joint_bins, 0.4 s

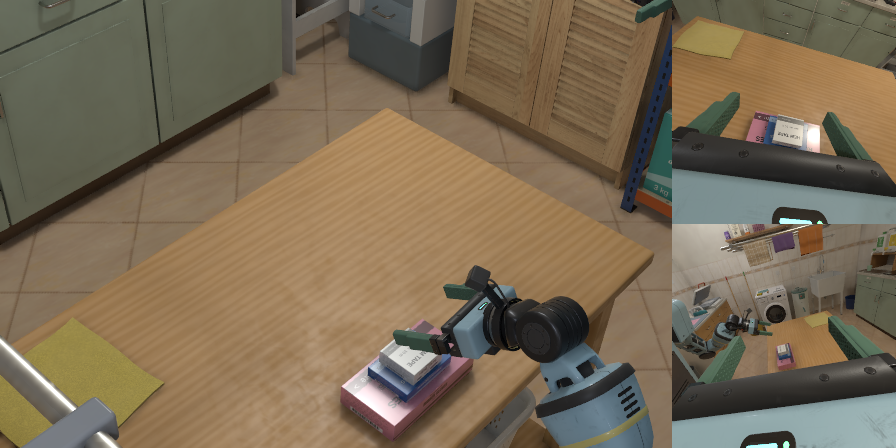R joints 64 37 -25 100 -62 63 -39, 484 -118 492, 12 99 -7, 99 -12 1, 110. L joints -7 31 21 140 -153 65 14, 404 400 229, 87 5 -48, 5 -100 -1, 110. Torso joints 508. Camera -146 1222 1270, 49 -56 -67, -73 -68 3

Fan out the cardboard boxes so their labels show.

127 128 128 127 128 128 127 255 111 113 104 115 111 112 120 255 129
